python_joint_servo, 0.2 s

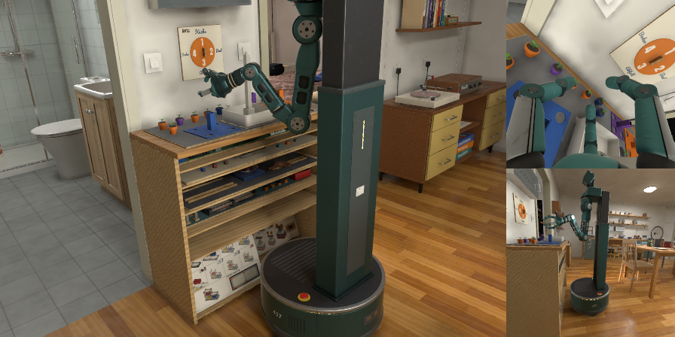R joints -37 0 144 4 -78 84, 470 194 999, 97 -1 -26, 7 -95 30, 56, tips 0 -37 153, 31 18 153, -31 18 153. Torso joints 594. Base. Camera -976 1150 1307, 72 -59 -37, -65 -76 -4
arm.servo_j([-0.646, 0.000, 2.522, 0.063, -1.356, 1.463])
arm.gripper.move(0.056)
arm.move_thumb(0.000, -0.037, 0.153)
arm.move_index(0.031, 0.018, 0.153)
arm.move_middle(-0.031, 0.018, 0.153)
torso.move(0.594)
base.move(0.000, 0.000, 0.000)

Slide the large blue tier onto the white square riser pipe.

arm.servo_j([-0.695, -0.097, 2.521, 0.056, -1.223, 1.693])
